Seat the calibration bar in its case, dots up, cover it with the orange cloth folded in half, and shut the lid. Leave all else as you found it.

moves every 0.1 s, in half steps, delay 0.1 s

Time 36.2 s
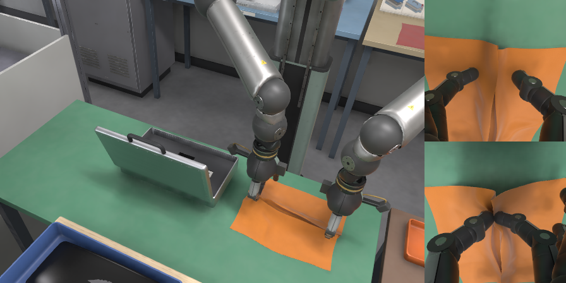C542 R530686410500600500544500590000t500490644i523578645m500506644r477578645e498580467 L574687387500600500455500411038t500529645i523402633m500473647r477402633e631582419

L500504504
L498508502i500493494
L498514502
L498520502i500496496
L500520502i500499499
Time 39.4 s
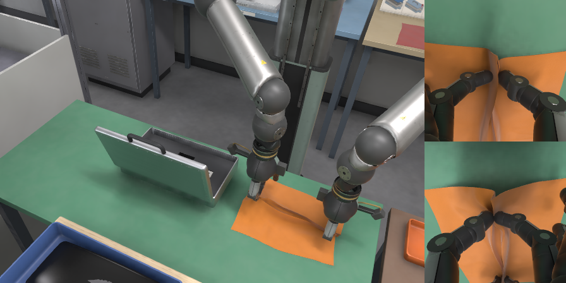C542 R530686410500600500544500590000t500490644i523578645m500506644r477578645e498580467 L573694387500600500455500411003t500511642i523415642m500490643r477412641e629585420

Lt500496500i500503501m500503500
Li500504502
Lt500495499m500506498
L500498504t500492497m500511496
L500496504t500491496m500512495
L500492502
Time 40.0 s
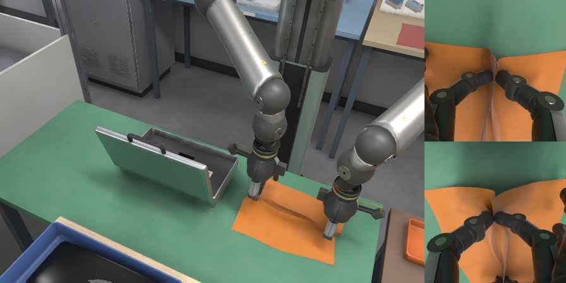C542 R530686410500600500544500590000t500490644i523578645m500506644r477578645e498580467 L573694387500600500455500411000t500509643i523421645m500491644r477411640e629585420

L498486502t500491496i500501500
L498476502
L498468502
L498464502
L500464502
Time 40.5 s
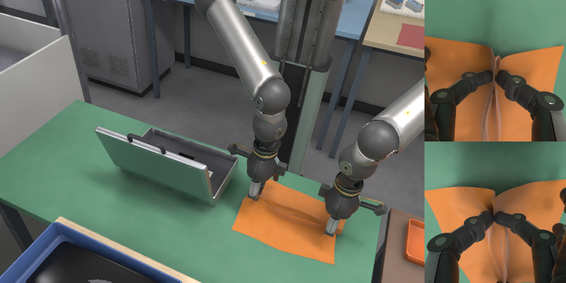C542 R530686410500600500544500590000t500490644i523578645m500506644r477578645e498580467 L573690387500600500455500411000t500509643i523423645m500491644r477411640e631583419

L500476502
hold
hold
hold
hold
hold
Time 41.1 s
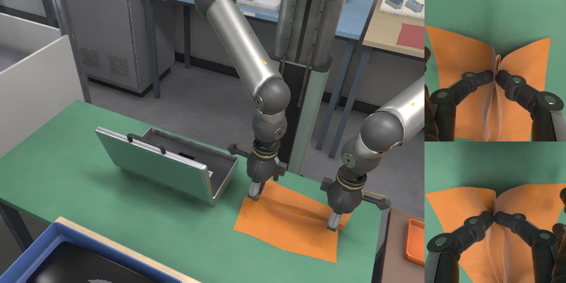C542 R530686410500600500544500590000t500490644i523578645m500506644r477578645e498580467 L573685387500600500455500411000t500509643i523422645m500491644r477411640e632581419

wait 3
R500488504 L498490504
R500476504 L498476504
R498456504 L500456502
R496438504 L500438502
R498424504 L498424502e507458487
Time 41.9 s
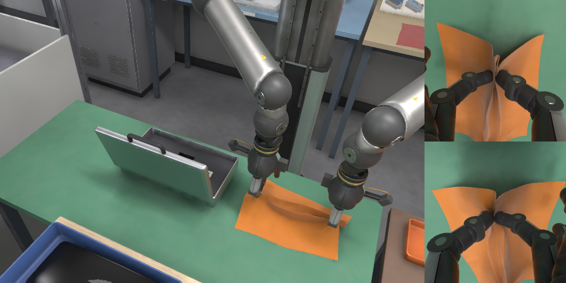C542 R530681410500600500544500590000t500490644i523578645m500506644r477578645e495577466 L573681387500600500455500411000t500509643i523422645m500491644r477411640e633579418

R496418506 L496418504e503436482
R486416507 L486418507e497430482
R471422510498498500500e458440497 L473424514498498500500e485436483
R449432516496498500500e442424504 L451432521e467436480
R431442521496498502500e435418513 L434442529496498502500e453440483
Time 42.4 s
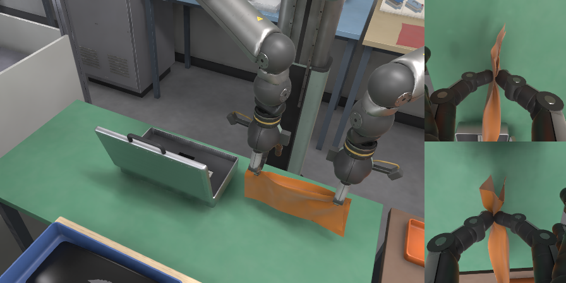C542 R527660411500600499544501590000t500490644i523578645m500506644r477578645e484564466 L570660388499600499456499410000t500509643i523422645m500491644r477411640e635563415

R418448526496496502500e431420521 L420448534494496502500e437444484
R410454528494496502500e426436531 L414454536494496502500e431456487
R408462530494498502500 L412462534494496502500e427474491
R406472531494498502500 L408470534494498502500e419478496
R404482533496498502500 L406482535494498502500e410476500
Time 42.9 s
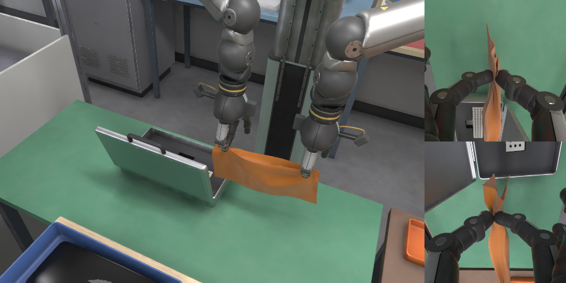C542 R508648416497600494542506591000t500490644i523578645m500506644r477578645e463546473 L552648395497600495458494409000t500509643i523422645m500491644r477411640e620550411

R400490533496500502500 L402490535494500502500e406486505
R400498535494500502500 L400496537494500502500e406502509
R400498537494500502500e434506563 L400498537494500502500e403508515
R404498537494500502500 L404500535494500502500
R406502535496500502500 L406500535494500504500
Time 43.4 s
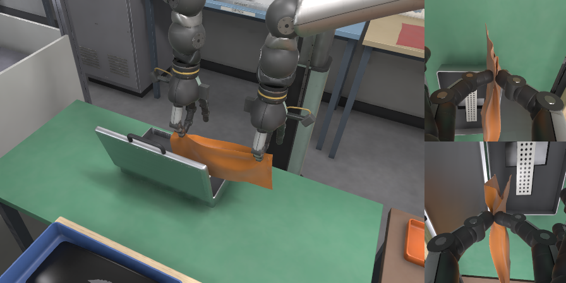C542 R479645425496599489540512591000t500490644i523578645m500506644r477578645e444543489 L523645405496599489460488409000t500509643i523422645m500491644r477411640e595547413

R414504530496500502500 L416502532494500504500
R428506527496500502500 L430508525
R440510524496500502500 L439512522
R449514522 L449514520498500502500
R457514519498500502500 L457514519496500502500
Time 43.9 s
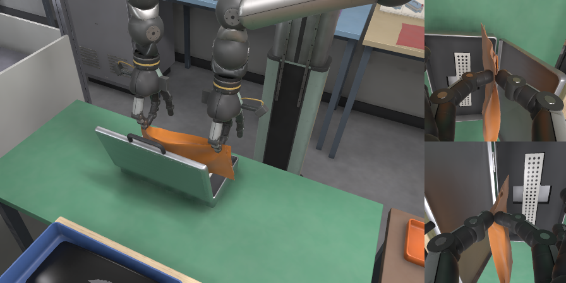C542 R458647432494599485540516590000t500490644i523578645m500506644r477578645e432544504 L502646412494599486460485410000t500509643i523422645m500491644r477411640e575550420

R463512515 L465512516
R475508512 L477506512
R487504509 L488504507
R496500504 L496500502
hold
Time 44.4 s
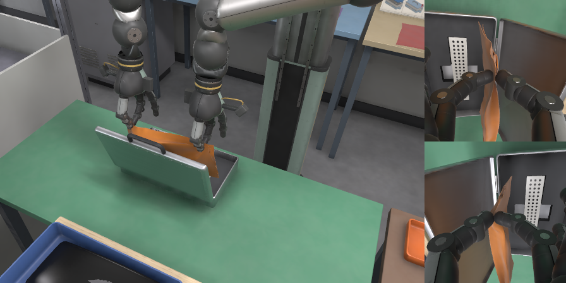C542 R447650436494599484540517590000t500490644i523578645m500506644r477578645e429546510 L492650416493599484460483410000t500509643i523422645m500491644r477411640e566553426

L504498502
hold
hold
hold
R504498500 L504498502
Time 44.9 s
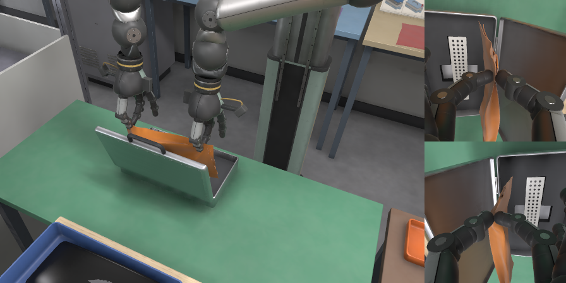C542 R447651436493599484540517590000t500490644i523578645m500506644r477578645e429546510 L492650416493599484460483410000t500509643i523422645m500491644r477411640e566553426

R506496498 L506498500
hold
hold
L504498502
hold
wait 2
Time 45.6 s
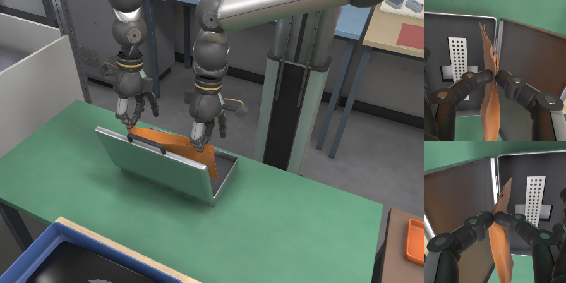C542 R447650436493599484540517590000t500490644i523578645m500506644r477578645e429546510 L492650416493599484460483410000t500509643i523422645m500491644r477411640e566553425

hold
R504506502 L504504502498500500500
R502514504498502502500 L502514504
R502526506496502502500e502512496 L500526506496502502500
R501534508494502502500e500514498 L500536506
R502538506 L502538504496502502500
R502536506 L502536502
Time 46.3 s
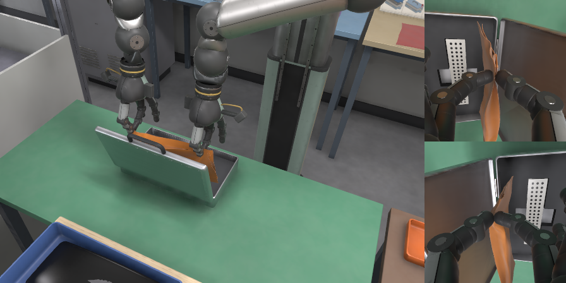C542 R447656437492598482541520589000t500490644i523578645m500506644r477578645e429548510 L492655417492598482459481411000t500509643i523422645m500491644r477411640e565557426

R502534504498500502500 L502536502
R504532504 L504532506
R509532513502500498500 L509530513502500500500
R511530521506500496500 L513530521506500498500
R514530531510500495500 L516532531510500497500
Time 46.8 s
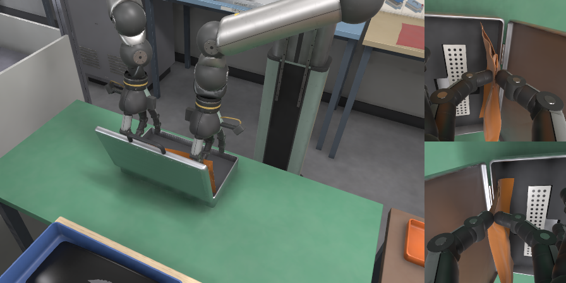C542 R448666438492598482541520589000t500490644i523578645m500506644r477578645e429554509 L492665418492598482459480411000t500509643i523422645m500491644r477411640e565562428

R518530535512500495500 L519532537510500495500
R521532539512500495500 L521532539512500495500
R521532541512500495500 L521532541512500495500
R521532541512500495500 L521532541512500495500e497516508
R521532539512500495500 L521532541512500495500e491520511
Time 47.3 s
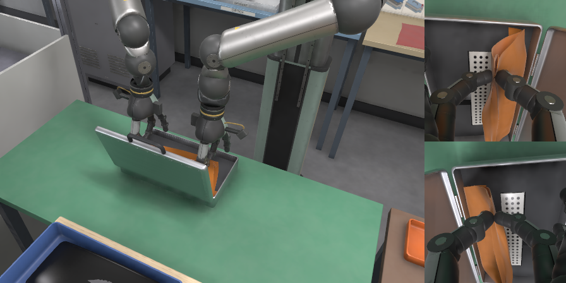C542 R452675448497600492542509590000t500490644i523578645m500506644r477578645e430558509 L496674427496600491459491409000t500509643i523422645m500491644r477411640e565569429

R519530537510500495500 L519528537510500495500
R518530535508500497500 L518528535508500495500
R516526529 L516526529506500498500
R514522525 L514524525m500512495
R512520523 L514520523
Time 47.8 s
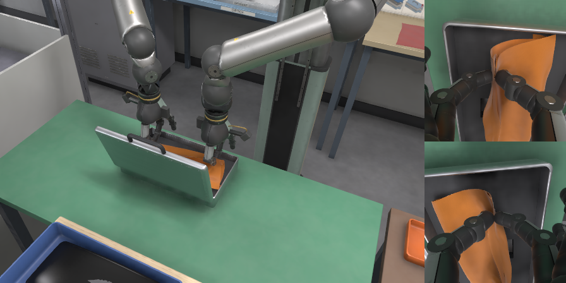C542 R457684457500600500542500591000t500490644i523578645m500506644r477578645e431563508 L500683437500600500458500409000t500509643i523422645m500491644r477411640e564574431

R511518521 L513518521
R507512516 L511514515
R505508510 L507508510
hold
Lt500490496
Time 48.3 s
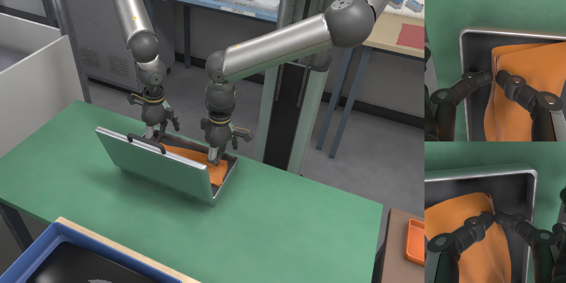C542 R459688462500600499542501591000t500490644i523578645m500506644r477578645e431566510 L503687441500600500458500409000t500509643i523422645m500491644r477411640e565577431

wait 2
Rt500510496i500502499m500488495r500502499 Lt500492497i500498499m500511496r500499499
R504498502t500503498i500511494m500497498r500511495 Lt500498499i500489494m500504499r500494495
Rt500495500i500518490m500506501r500519490 Lt500506501i500484491m500496502r500490492
Rt500493501i500518489m500510503r500517489 Lt500508501i500481488m500493502r500487490
Rt500492501i500513491m500511503r500515489 Lt500509501i500484489m500491502
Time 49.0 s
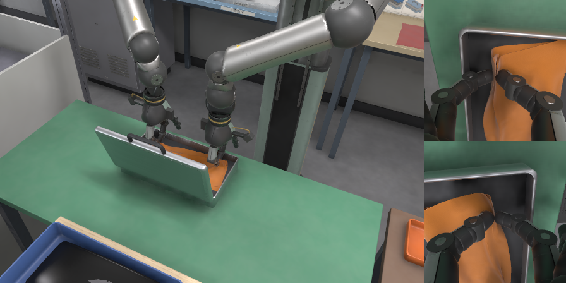C542 R459688462500600500542501591000t500489644i523584642m500506644r477584642e431566510 L503688441500600500458500409001t500510644i523417642m500491645r477409638e565577431

Rt500495501i500509493m500506502 Lt500506501m500490503
Lt500502501i500495496m500490503
Lm500489503
R502496504t500498500m500505500 Lt500502500m500487502
R504494506 L507498508m500485502
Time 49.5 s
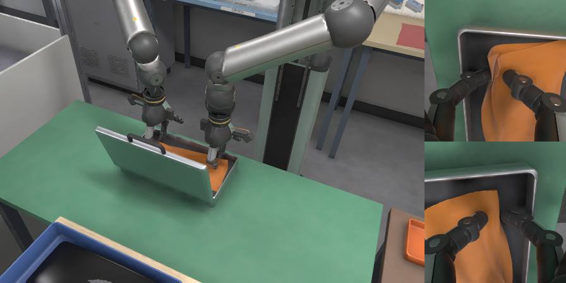C542 R459688462500600500542500591015t500482645i523602630m500515647r477603629e431566510 L503688441500600500458500409012t500518645i523397629m500489646r477397629e565577431

R505490508m500506500 L507492514m500485502
R507486514m500506501 L509488517m500484503
R509480515e496486502 L511482519m500486503
R511472515 L511474521m500486503
R509458509t500496500m500507501 L511460517t500504500m500483502
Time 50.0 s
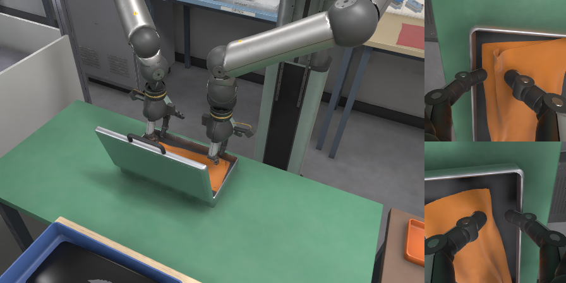C542 R459686464500600500542500591020t500481645i523602630m500518646r477603629e430564512 L503685443500600500458500409019t500520645i523397629m500483646r477397629e566576430

R504440504t500495500m500504500 L509444507t500505500m500483501
R503426490498500500500m500502500 L511434491t500504500m500498500
R504418472494500502500t500497500 L523434480t500506500m500504499
R507418455492498505500 L536440469t500508500m500503499
R508418441490500505500 L547448461t500510500m500497499
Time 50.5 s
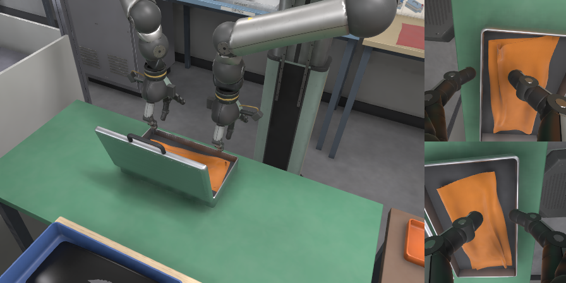C542 R460667461499600496542504591030t500476645i523602630m500524647r477602629e427555515 L507669442500600500458500409037t500525645i523397629m500471647r477397629e571568425

R510420435488500505500 L555454456t500511500m500492500
R510420437488500507500e512458475 L553456458t500510500m500492500
R508420439488500507500e514458471 L551454458e552452474
R508420437488500507500e516460475 L553454458500500500500e549440481
R508426435488500505500e518464473 L553458458e551450484
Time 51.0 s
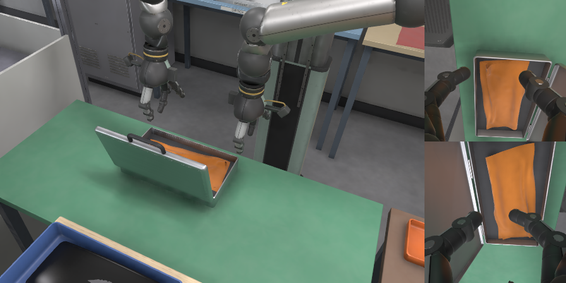C542 R462648445494599487541515590030t500476645i523602630m500524647r477602629e429545510 L520658431500600500458500409056t500537645i523397629m500463647r477397629e586558416

R507436431488500505500 L553466460e551466484
R505450425490500505500 L553472460
R505464421492500505500 L556480462
R503472424494500502500 L554486464
R501474424492500503500 L552488464
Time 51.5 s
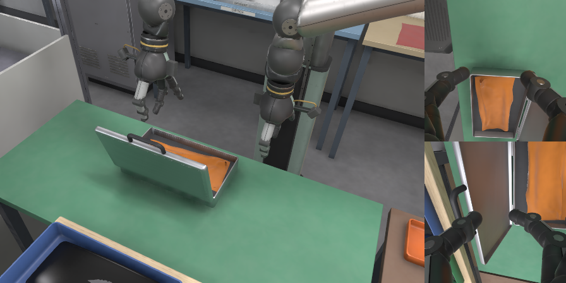C542 R462633425490597478540525588030t500476645i523602630m500524647r477602629e435537501 L533649420500600500458500409059t500539645i523397629m500462647r477397629e601548412

R502478438 L542488473
R503484458496500502500 L531490482
R500492478496500502500 L518494493
R500496494
hold
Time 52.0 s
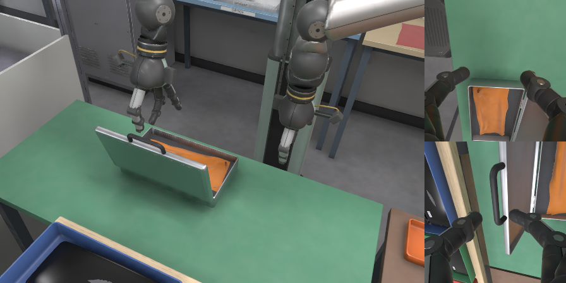C542 R462629410488596474540529587030t500475645i523602630m500524647r477602629e441536493 L543647413500600500458500409059t500539645i523397629m500462647r477397629e611546411

L500500502
R500498502
hold
R502500502t500502500m500498500
R502506500t500503499m500495499
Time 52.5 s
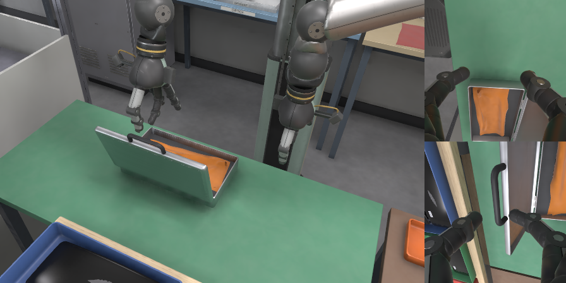C542 R462628410488596473540529587030t500476645i523602630m500524647r477602629e441536493 L543647413500600500458500409059t500539645i523397629m500462647r477397629e611546411

R500514498500498500500t500511496i500498502m500483494r500498502
R498528496t500501500i500500499m500498500r500500499
R498538494500498500500t500507498i500499501m500490497r500499501 L500498502
R499538492t500497502i500501499m500505503r500501499
R502528496500498502500t500501501m500500502
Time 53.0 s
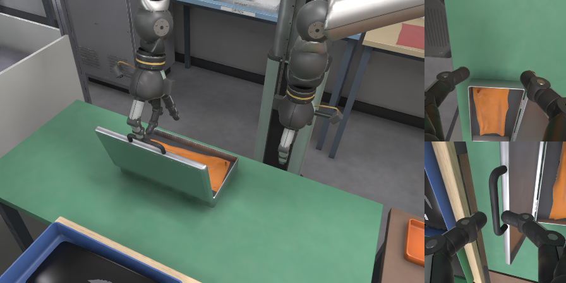C542 R461636408488596473539529588013t500482643i523600632m500513644r477600632e442540492 L543647413500600500458500409059t500539645i523397629m500462647r477397629e611546411

R504514506498498502500t500502501m500500502
R507504518r500502498
R512496531498500500500t500504500e489492515
R519492545496500500500t500507498i500501499m500489496r500501499
R524492558494500502500t500516493i500499501m500474487r500499501
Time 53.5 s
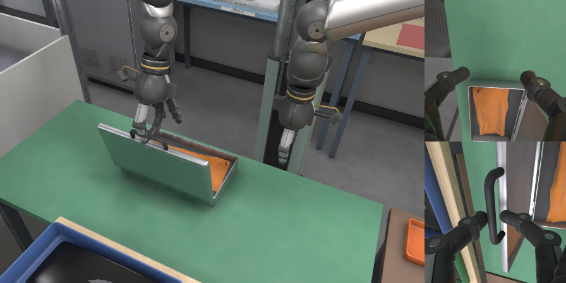C542 R463638412488595472537531588012t500483645i523600631m500513646r477600632e441541493 L543647413500600500458500409059t500539645i523397629m500462647r477397629e611546411

R529494570494500502500t500522488i500495504m500467479r500496503
R533500576494500502500t500515492i500491507m500478487r500491507
R533506578494500502500t500510496m500484492r500493505
R531514578496500502500t500507498i500493505m500486494r500493505
R531522578496500502500t500508498i500495504m500484493r500494504e489512515
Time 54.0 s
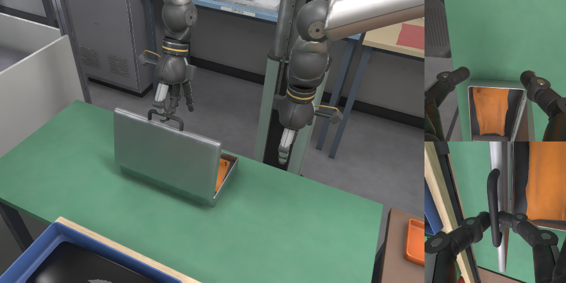C542 R472639431486593466537537585003t500488643i523592638m500508645r477592638e434541502 L543647413500600500458500409059t500539645i523397629m500462647r477397629e611546411

R529530576494500504500r500494504e493512511
R527536572494500504500t500507497i500498501m500486493
R527544570494500502500t500505498m500490495r500498501
R525548566494500502500t500503499i500502499m500494497
R522554563494500502500t500501500i500505497m500496498r500501499
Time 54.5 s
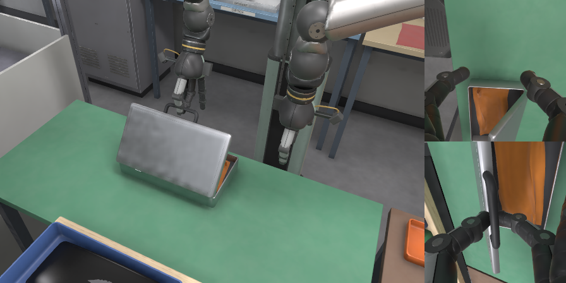C542 R480648449484591461536542583002t500487643i523584643m500507645r477585642e432546505 L543647413500600500458500409059t500539645i523397629m500462647r477397629e611546411

R522560557494500504500t500500501i500507495m500498499
R520568553494500504500t500499500i500507495m500499499r500502498
R519572547494500502500t500499500i500507495m500501500r500503498e504558506
R517574537494500502500t500501500i500508494r500506496e501562516
R514572529494500502500t500501500i500508494r500507495e496566532
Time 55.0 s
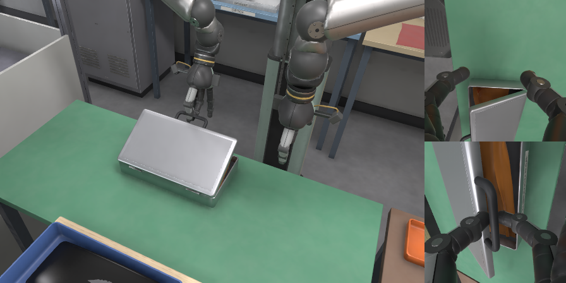C542 R485664462481588457535547581005t500486644i523589640m500508645r477587641e432561505 L543647413500600500458500409059t500539645i523397629m500462647r477397629e611546411

R510568523494500502500t500500501i500508494m500504501r500513490e495558536
R505556518494498502500m500504501r500511491e500538526
R505544512i500504497m500504501r500508494e501526516
R504534506496500500500i500504496r500504497e503520508
R502526502496500500500i500504496e504514502
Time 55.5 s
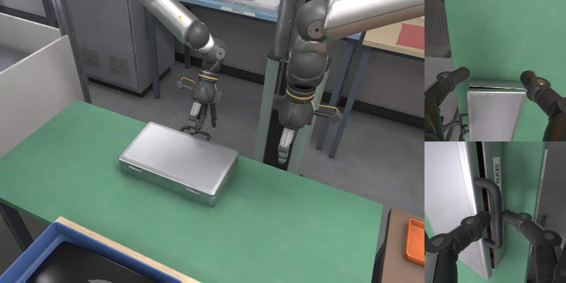C542 R487682468479586453534552579011t500486645i523598633m500515647r477602630e432575512 L543647413500600500458500409059t500539645i523397629m500462647r477397629e611546411

R502520502e506510498
R502514502i500502498m500498500e504508500
R502508502m500498500e500508506
R500502502498500500500e500506506
Ri500503498e500502502
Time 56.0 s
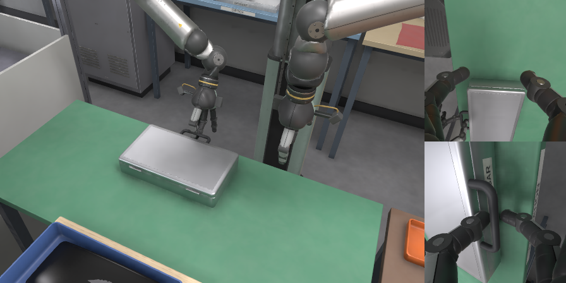C542 R487686467479585452534553578010t500486645i523597634m500514647r477603629e433578513 L543647413500600500458500409059t500539645i523397629m500462647r477397629e611546411

hold
Ri500504497
Rt500499500i500505496m500501500
Rt500496500m500504500
R502498504t500495500m500505500e499508512
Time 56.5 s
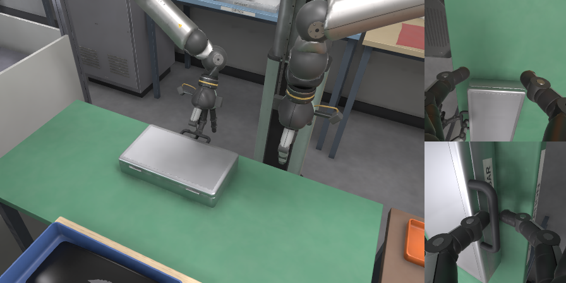C542 R487686468479585451534553578010t500485645i523601631m500513647r477603629e433578513 L543647413500600500458500409059t500539645i523397629m500462647r477397629e611546411

R502496506e495510520
R503494508t500498500m500500499e495508518
R505488510t500496500m500502500
R507480514t500498500m500501500
R507468516t500496500m500505500
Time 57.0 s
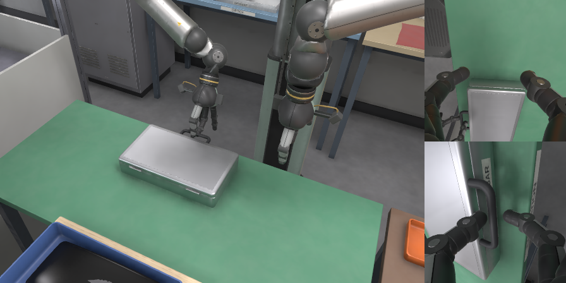C542 R488684469479585451534553578019t500481645i523603629m500517647r477603629e432579516 L543647413500600500458500409059t500539645i523397629m500462647r477397629e611546411

R505458518t500493500m500507500
R495448516504500500500t500490500m500510500
R483444515508500497500t500489500m500511500
R459442515514500495500t500488500m500512500e478492562
R443446514518500493500t500488500m500512500e480458531
